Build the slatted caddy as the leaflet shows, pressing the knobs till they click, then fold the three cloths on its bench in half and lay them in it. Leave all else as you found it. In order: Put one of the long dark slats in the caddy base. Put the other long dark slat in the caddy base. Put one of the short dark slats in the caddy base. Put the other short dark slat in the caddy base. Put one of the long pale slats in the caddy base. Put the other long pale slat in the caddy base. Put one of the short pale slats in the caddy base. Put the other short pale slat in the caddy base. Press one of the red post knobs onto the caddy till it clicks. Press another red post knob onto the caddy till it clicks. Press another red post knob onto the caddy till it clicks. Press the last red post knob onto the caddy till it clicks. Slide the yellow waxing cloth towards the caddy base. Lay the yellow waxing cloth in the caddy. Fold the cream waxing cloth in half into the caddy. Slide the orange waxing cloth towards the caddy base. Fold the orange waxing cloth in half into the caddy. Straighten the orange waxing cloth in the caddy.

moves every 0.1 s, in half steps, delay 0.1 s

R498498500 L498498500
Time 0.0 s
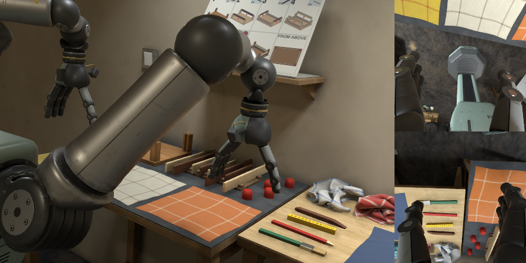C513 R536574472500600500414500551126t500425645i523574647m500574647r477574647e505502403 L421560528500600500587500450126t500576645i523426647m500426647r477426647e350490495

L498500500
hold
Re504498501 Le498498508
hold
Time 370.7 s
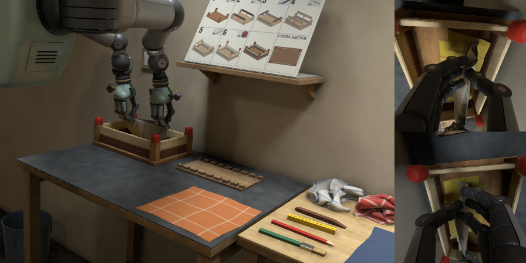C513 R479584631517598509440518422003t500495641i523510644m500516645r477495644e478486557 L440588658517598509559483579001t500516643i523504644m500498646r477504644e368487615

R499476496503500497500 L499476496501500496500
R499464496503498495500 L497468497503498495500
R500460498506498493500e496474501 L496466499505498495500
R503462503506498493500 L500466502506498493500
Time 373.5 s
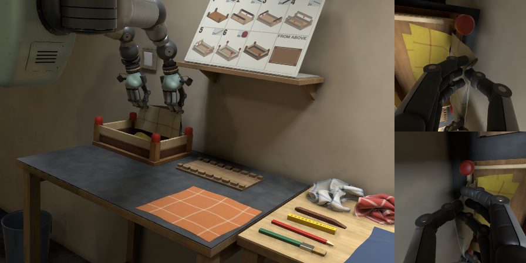C513 R490571647527595518445530422003t500495641i523510644m500516645r477495644e464486561 L451576673526595517555471579001t500516643i523504644m500498646r477504644e377486611

R500504492500500502500 L497504495
R498512491 L497510495498500502500
R498518489498502502500 L497516493
R499522487496502501500 L496518491498500502500
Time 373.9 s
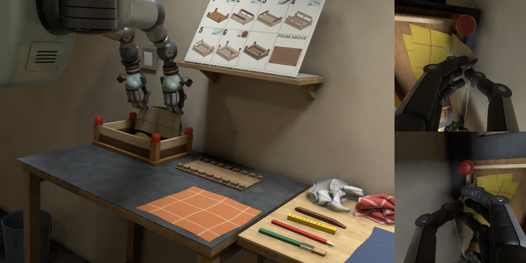C513 R490573647526595517445529422003t500495641i523510644m500516645r477495644e464487562 L451578673525595516555472579001t500516643i523504644m500498646r477504644e378487611

R491520484498500502500 L491518488497500503500
R487514477498500502500 L486516482497500503500
R488512473497502503500 L484514478498500502500
R488510473497502503500 L485510476498500502500
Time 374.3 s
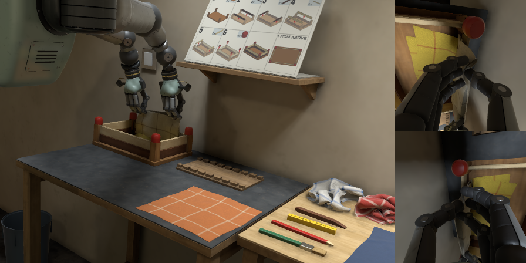C513 R489577645525596514444526421003t500495641i523510644m500516645r477495644e462490562 L449582671523596514556475579001t500516643i523504644m500498646r477504644e379489611

R486508472498500502500 L483508478497500503500
R486508472498500502500 L483508478497500503500
R487508477497500503500 L484508478498500502500
R490506481 L488508483498500502500
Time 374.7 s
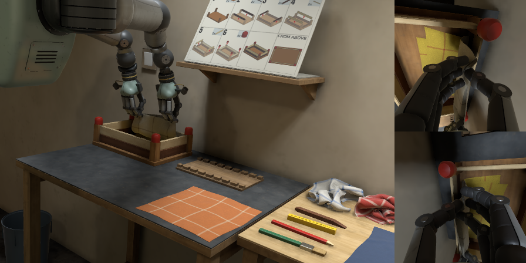C513 R485580640522597512443523421003t500495641i523510644m500516645r477495644e469488560 L446585666521597512556478580001t500516643i523504644m500498646r477504644e373489613

R491504484498500502500 L489506487498500502500
R493504486 L492504488498500502500
hold
L497500495
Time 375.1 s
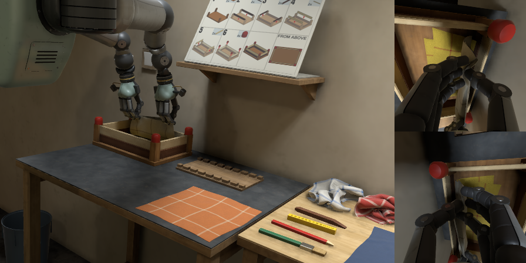C513 R483582638521597511443521421003t500495641i523510644m500516645r477495644e470488559 L444586664521597510556479580001t500516643i523504644m500498646r477504644e372489614

hold
hold
hold
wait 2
R503498497500502500500 L502498500500502500500
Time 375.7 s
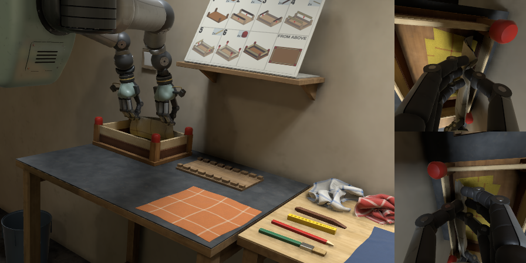C513 R483582638521597511443521421003t500495641i523510644m500516645r477495644e471488559 L444587664520597510556480580001t500516643i523504644m500498646r477504644e372489614

R504500499 L503500505
R504504499498504500500 L505506507500502500500
R504508499498504498500 L506510508498504498500
R502510498498504498500 L506512508
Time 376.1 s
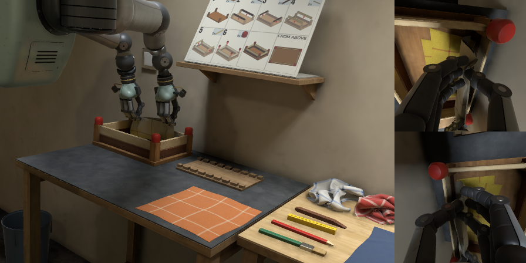C513 R484583639522597509441521422003t500495641i523510644m500516645r477495644e467490560 L445588665521597509558480579001t500516643i523504644m500498646r477504644e375490613

R502512498 L505512507500504498500
R501512494500504500500 L502512500
R498512491 L498510498500502500500
R497510487500502500500 L495510493500502502500
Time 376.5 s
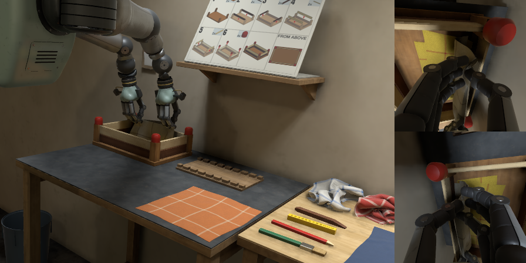C513 R485586640522597508440520423003t500495641i523510644m500516645r477495644e461495562 L447591667522597508560480578001t500516643i523504644m500498646r477504644e378494611

R494510482500502502500 L492508488
R494506482 L492506488500500502500
R495502485 L492502490
hold
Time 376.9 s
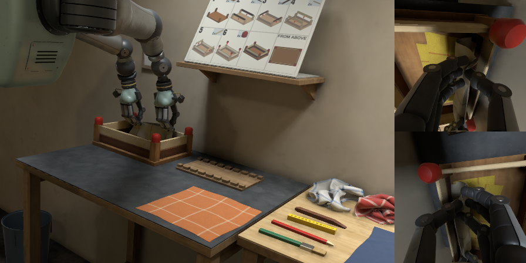C513 R484588639522597508439520423003t500495641i523510644m500516645r477495644e462495562 L446593666521597507561481577001t500516643i523504644m500498646r477504644e379495610

hold
R500498492
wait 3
R496502489500500502500 L494502490500500502500
R493508484 L491506486
